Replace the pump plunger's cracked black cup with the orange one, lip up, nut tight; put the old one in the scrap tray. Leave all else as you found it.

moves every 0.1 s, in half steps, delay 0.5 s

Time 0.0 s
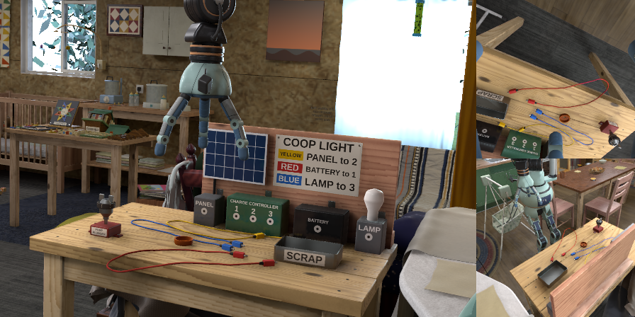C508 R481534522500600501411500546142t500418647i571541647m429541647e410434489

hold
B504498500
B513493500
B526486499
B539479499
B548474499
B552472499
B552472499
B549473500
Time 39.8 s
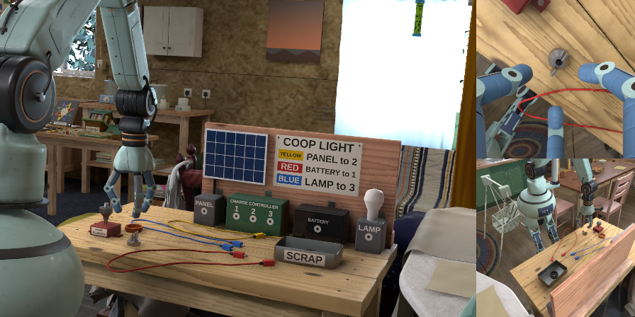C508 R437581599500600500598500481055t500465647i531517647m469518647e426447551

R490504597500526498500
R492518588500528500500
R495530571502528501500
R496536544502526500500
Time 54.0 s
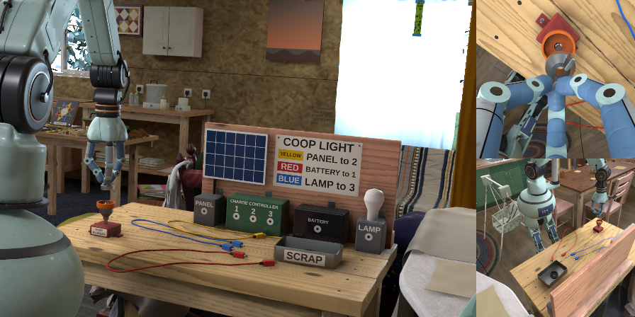C508 R418570613498600503598502482000t500488645i507504644m497503645e416445552

R500512500
R500508500
hold
R500500500t500520488m522486481
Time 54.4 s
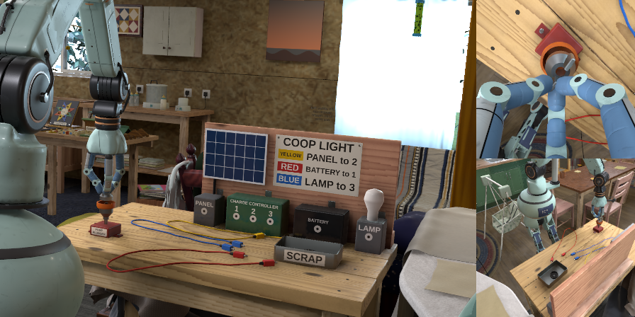C508 R418576614497600506598504483000t500488645i507504644m497503645e416448554

hold
Rt500515492i484491489m517489487
R500500500498500500500t500505498i494497497m506496496
R502498500496500499500t500499500i501500500m499500500
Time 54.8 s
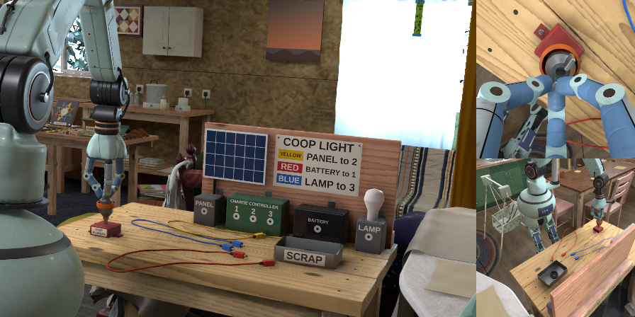C508 R418578614497600506598504483000t500489645i507504644m497503645e416449555

R502500501495500497500t500497500i503501500m497501500
R501500504495500497500t500496500i504502500m496502500
R502500508495500497500t500483500i515508501m482510501
R505500513495500497500t500481500i515509502m480511501
R507500519t500488500i513508502
R510500522t500497500
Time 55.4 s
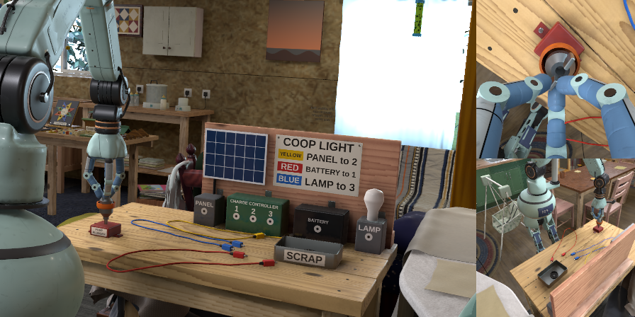C508 R418578614498600503598502482005t500486646i509505645m495504645e416449556

R509500520
R511500520500498500500i502501500
R526500523500486500500
R540500521500472500500
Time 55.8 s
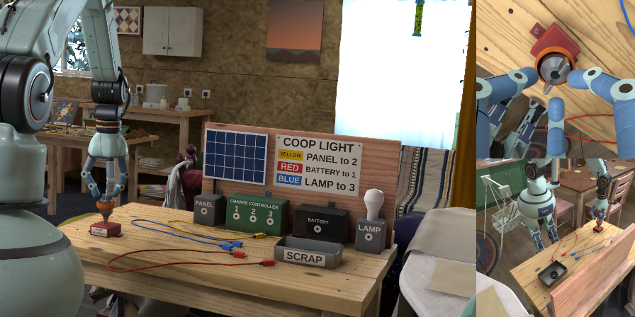C508 R419578616500600500598500482040t500468646i523513646m477514646e416451558

R547500505500466500500
R539500484500464500500
R524500470500464500500t500503500
R500500465500464500500
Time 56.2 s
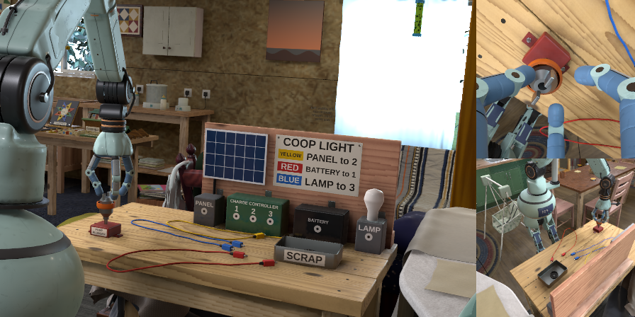C508 R422578621500600500599500487045t500469646i526515647m474516646e417454560

R475500473500464500500t500502500
R457500486500464500500
R452502507500464498500
R455502527498464499500t500498500
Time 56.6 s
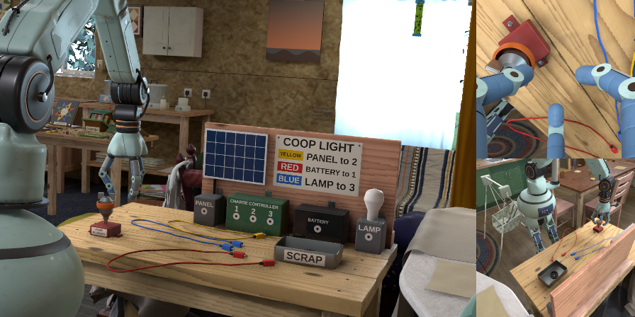C508 R430578619500600500599500513045t500469647i526515647m474516646e421454559

R472502546498464500500t500497500
R490500554500464502500t500497501
R512500549500464502500t500498501
R529500536500464500500
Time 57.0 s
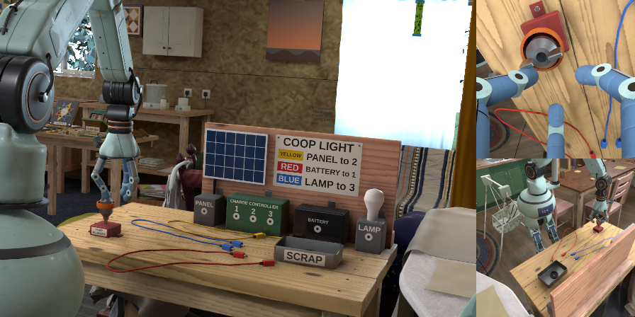C508 R423578616500600500592500539043t500472646i526515647m474516646e418452558

R538502513502464500500
R537502493502464500500t500502499
R523500474500466500500t500503499
R503500462500464500500t500502499
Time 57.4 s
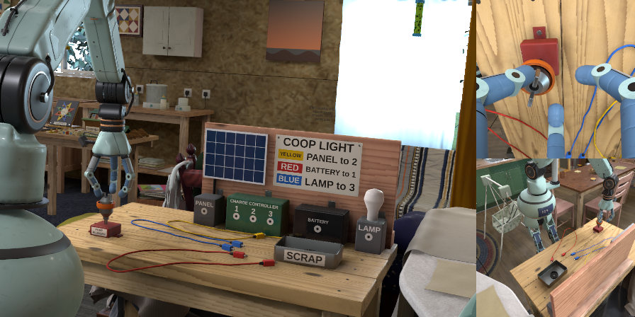C508 R420578626500600499578500563046t500467647i526515647m474516646e416457563

R480500462500464500500
R462502470500464500500
R451500491500464500500
R447500511498464500500t500498501
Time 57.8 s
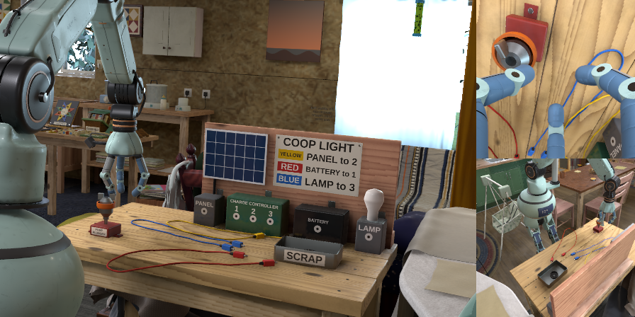C508 R427578626500600500559500581045t500470647i526515647m474516646e419457562

R456502529498464500500
R471502542500464500500t500498501
R494500545500466500500
R516500539500466500500
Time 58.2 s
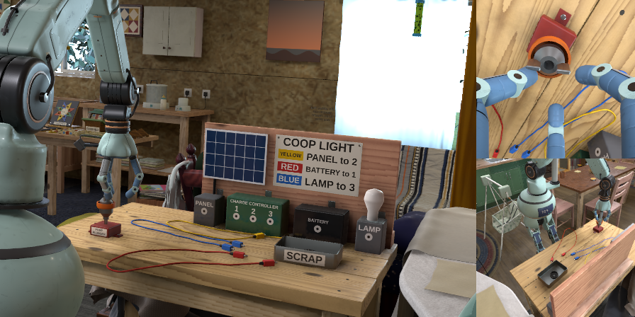C508 R420578620500600501534499594044t500471646i526515647m474516646e416454560

R530500522500464500500t500502499
R535502500500464500500t500503499
R530500478502464500500t500503499
R515500461500464500500
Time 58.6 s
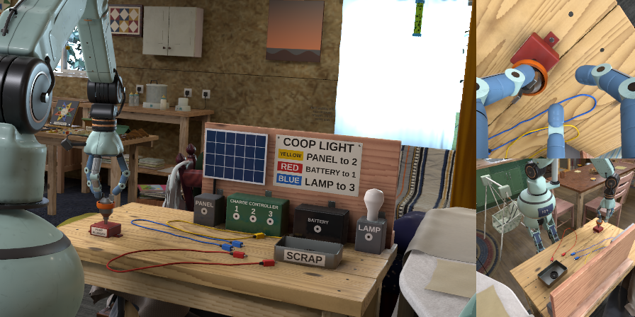C508 R414579628500600499508501600047t500467647i527515647m474516646e413458564

R492500457500464500500
R475500463500468500500t500498500
R476500477500480500500t500497501
hold
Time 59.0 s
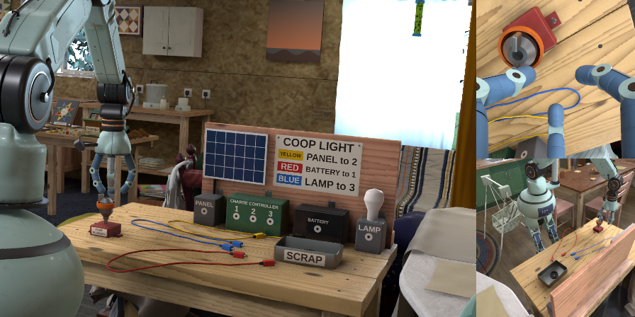C508 R420579629500600500481500598044t500471646i527515647m474516646e416459564

hold
Rt500498500
R496502499500498500500
R478502493500484500500t500499500
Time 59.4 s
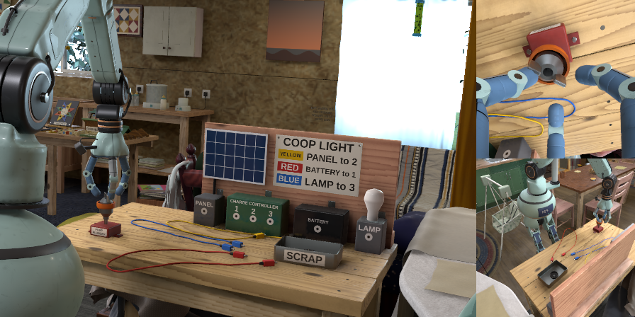C508 R417579621500600500460500592044t500471646i527515647m474516646e415454560

R459500491498472500500
R454500507498466500500
R463500525500464500500t500501500
R482502537500464500500t500502500
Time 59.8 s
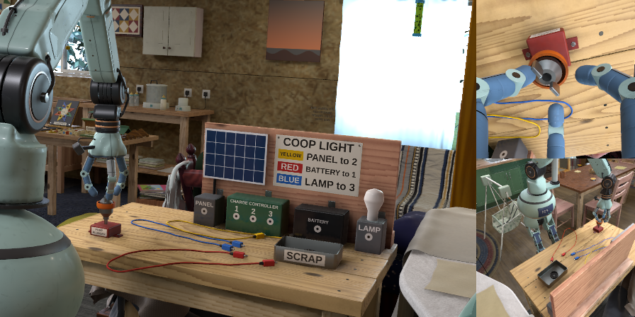C508 R416579621500600500459500591046t500468646i527515647m474516646e415454560

R505500538500464502500t500503500
R525500525500464502500t500504499
R537500508500464500500t500503499
R537500483500466500500t500501500
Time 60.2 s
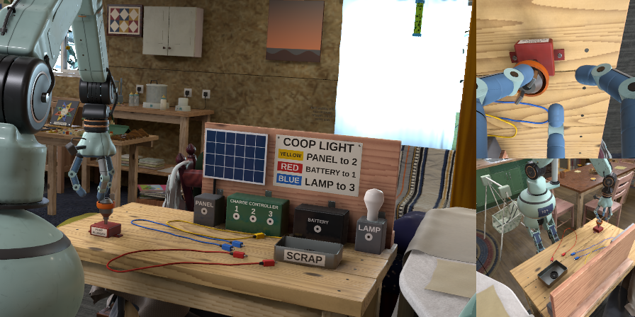C508 R408579622500600500438501579047t500466647i527515647m474516646e410455562

R530502464500464500500
R511500452500464500500t500498501
R490500449500466500500t500497501
R478500462500472500500t500497501
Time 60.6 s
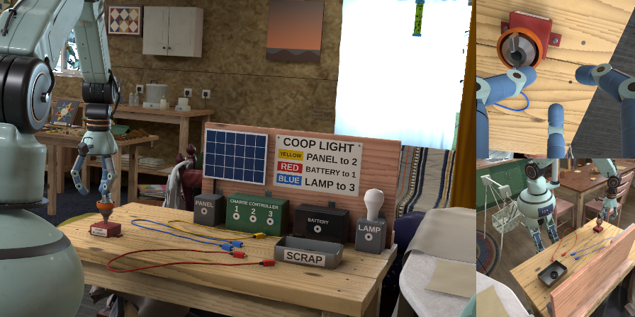C508 R412579628500600500420500559044t500471646i527515647m474516646e412458564

R478500478500480500500
R487500491500490500500t500499500
hold
hold
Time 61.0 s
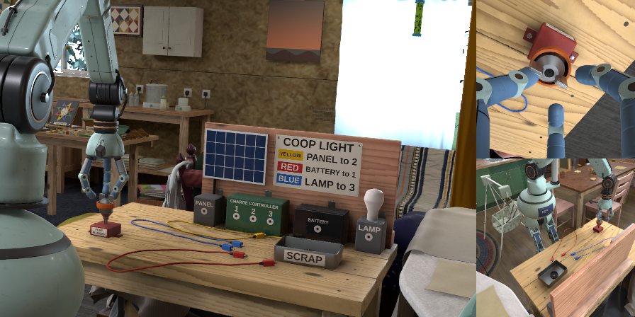C508 R415579619500600500407500536044t500471647i527515647m474516646e414453560

Rt500501499
R500500502t500499499i502501500m498501500
R507500504500504500500
R514500507500508500500
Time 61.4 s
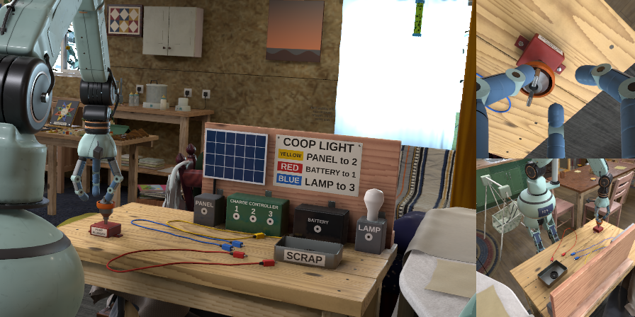C508 R412579616500600500404500527046t500468647i527515647m474516646e412451558

R512500505500508500500
Rt500501500
hold
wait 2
R502500501t500505500i495497500m504497500
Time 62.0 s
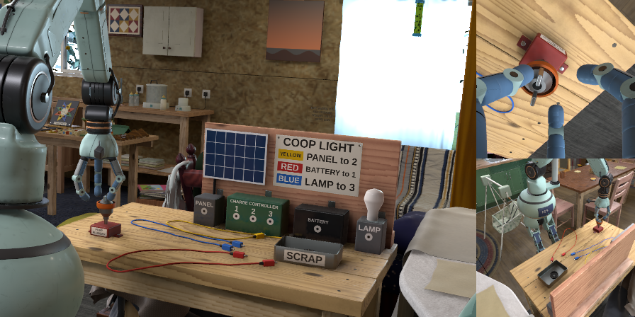C508 R414579617500600500405500531049t500467646i528516647m472516646e413452559

Rt500511500i490494500m510494500
R504502499t500511500i490494500
R504502499t500510500i491495500m509494500
R504502499t500505498i493496497m507496497
R504500499t500510495i486492492m514492493
R504500499t500516491i479488486m520489487
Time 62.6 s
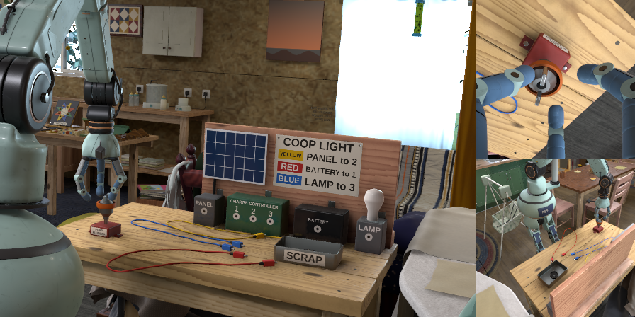C508 R414579617500600500405500531044t500471646i526515647m474515646e414452559

R504500501500502500500t500517491i481489487m518490487
R500500502500516500500t500516492i487492492m513492491
R499498504500530500500m512494493
R497498505500538500500
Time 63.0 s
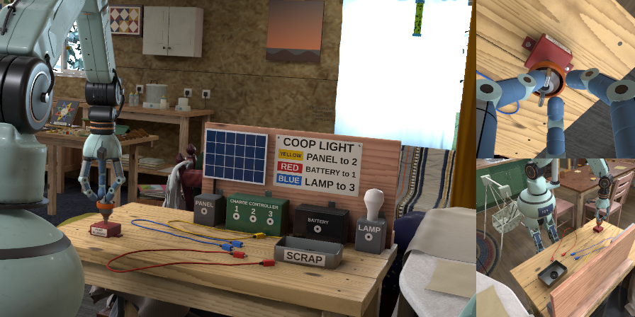C508 R415579617500600500405500531020t500481646i515509645m485509645e414452559

R497500505500540500500t500514493m511495494
R497500505500540500500t500512494i489495494m509497495
R497500505500540500500t500511495i492496496m507498496
R497500505502538500500t500508496i494497498m505499498
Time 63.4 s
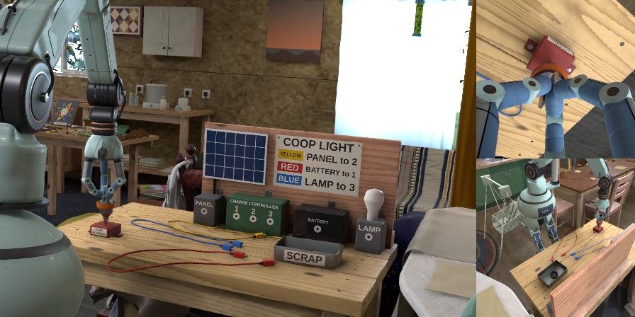C508 R416580616500600500407500536001t500487643i505503639m494502639e414452559

R499500504502538500500t500506497i496499499m503500499
R499500504500540500500t500504498i499500500m501502501
R499502504500540500500t500503499i501501501m499503502
R499502504500538500500t500501500i503502502m497503502
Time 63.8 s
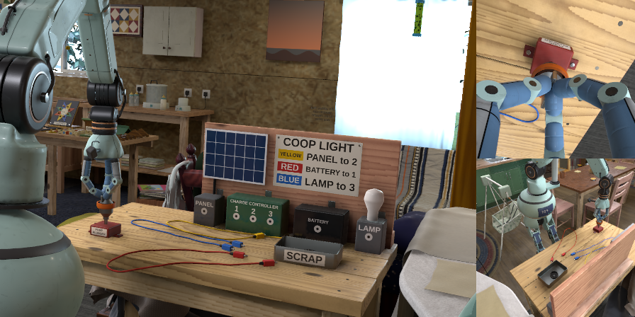C508 R415579617500600500423500564000t500487644i506502640m495501640e414453559

R499500504500538500500t500499500i504503502m496503502
R499500504500538500500i504503502m495503502
R499500504500540500500t500498500i504503502m495503502
R501500504500540500500t500501500i501501501m498501501
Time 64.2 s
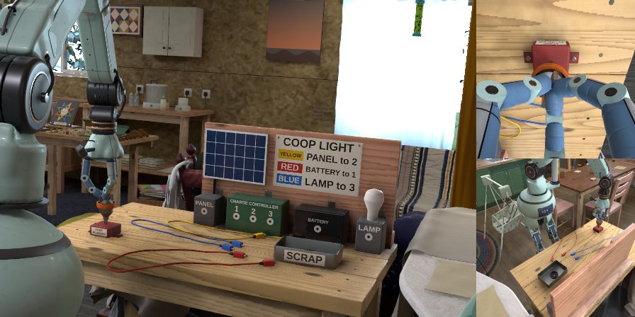C508 R415579618500600500445500583002t500487644i506503641m494502641e414453559

R501502504500538500500t500503500i499499500m501499500
R500502502500538500500t500503500m501499500
R500500502500538500500
R501500504500538500500t500502499i499499500m501499500
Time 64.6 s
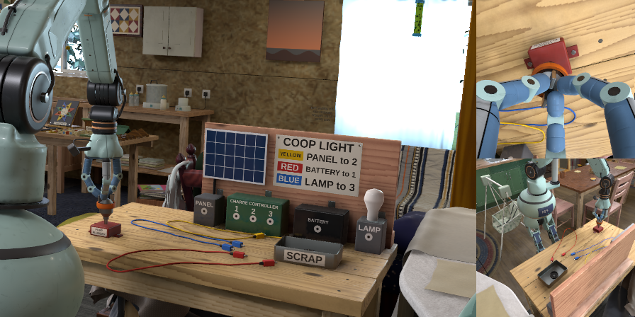C508 R415579618500600500471500596010t500484645i510506644m490506644e414453560

R503502503500538498500t500501500i500500501m500500501
R503502503501538498500
R500500502502536500500t500502500
R500500502500522502500
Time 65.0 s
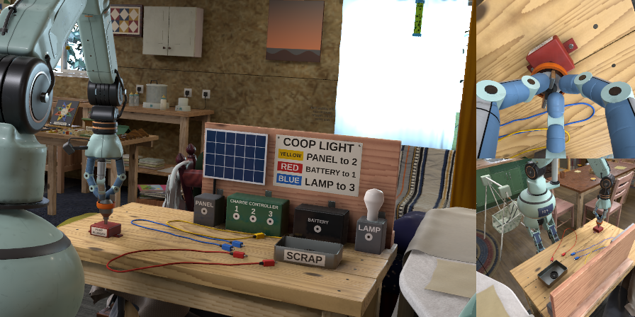C508 R415579619500600500500500600010t500485645i510506644m489506644e414453560

R500502502500508500500t500501499i501501500m498500500
Rt500501500
R500502500500500500500t500499500i502501501m498501501
Rm498501501
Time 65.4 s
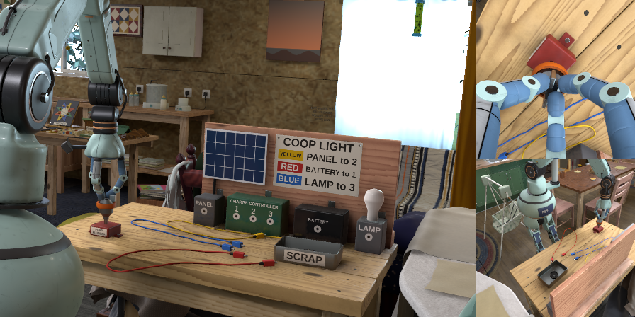C508 R416579619501600500528500596010t500485646i510506645m490506645e414454560

R500500500500502500500
R500500502500516500500i502501500m497502501
R503500503500530500500t500498501i503502501m496502502
R503502503500536500500t500497501i504502501m495502502
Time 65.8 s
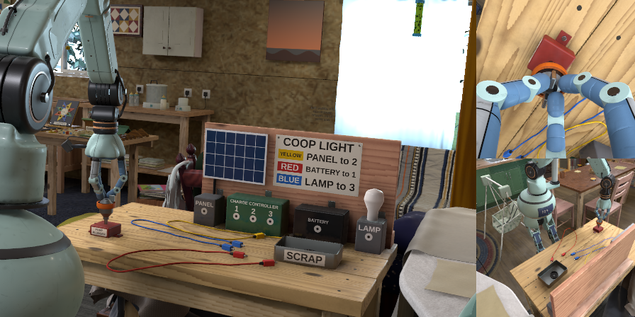C508 R416579620500600500535500594011t500485646i511507645m489507645e414454560

R503502503500538500500t500498500m495502502
R502502501500538500500i502501500
R504502501500540500500m494503502
R504502499500540500500m494503502
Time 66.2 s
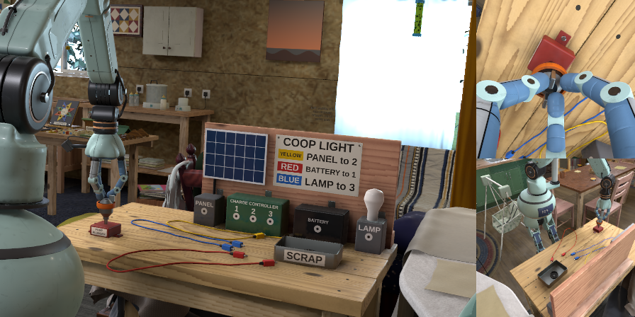C508 R416579620500600500542500591014t500484646i513507646m488507645e414454560

R504502499500538500500m493503502
R504502499500538500500m493503502
R504500501500538500500
R504500499500538500500
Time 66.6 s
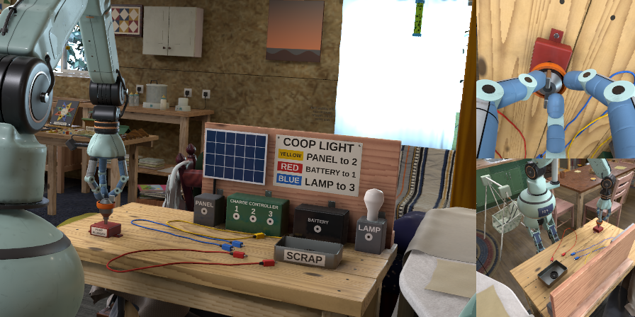C508 R416579620500600500563500578019t500481647i516509647m487508645e415454561

R504500499500538500500m498500501
R504500499500538500500
R504500499500536500500m498499500
R502500500500522500500m499498500
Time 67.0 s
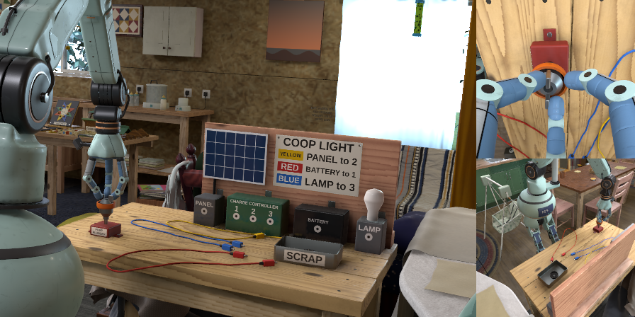C508 R417579620500600500585500553023t500481647i516509646m482511647e415454561

hold
Rm500498500
Rm500497500
R500500500502504500500t500502499
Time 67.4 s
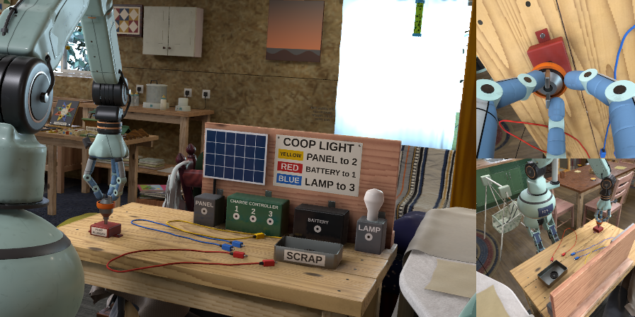C508 R418579620500600500596500527024t500480647i516509646m481512647e416454561

R502500500502518500500m501497500
R501500498500530500500
R501500498500536500500m501497499
R502500500500538500500m501496499
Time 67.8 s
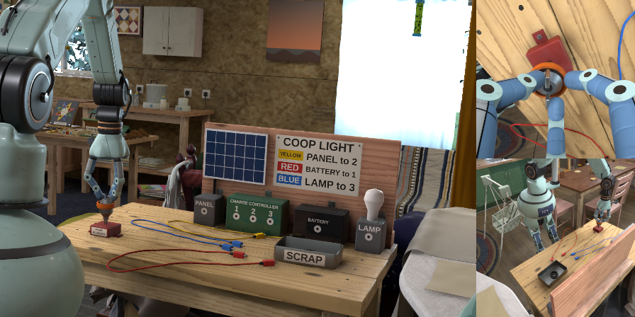C508 R418579620500600500598500521024t500480647i516509646m482511647e416454561

R502500500500540500500
R501500498500540500500t500503499
R501500498500538500500m501495499
R502500500500538500500
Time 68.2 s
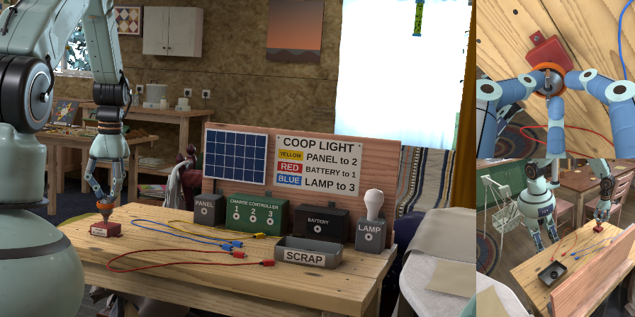C508 R418579620500600500600500502023t500480647i516509646m483511647e416454560

R502500500500540500500t500504499m499493498
R501500498500540500500
R501500498500538498500m499492498
R502500500500540498500t500506498
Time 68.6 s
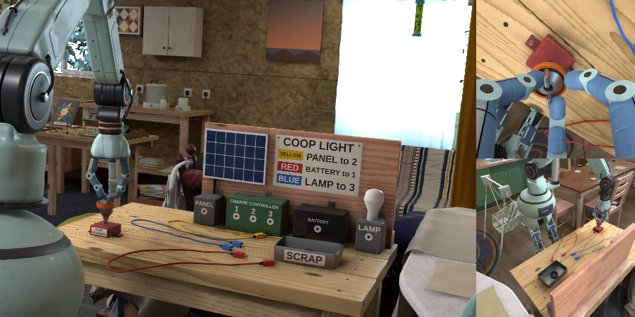C508 R419579619500600500596500473023t500480647i516509646m484512647e416454560

R502500500500540500500m497491499
R502500500500536500500t500507498
R502500500500524500500m496490500
Rt500508497m495490500
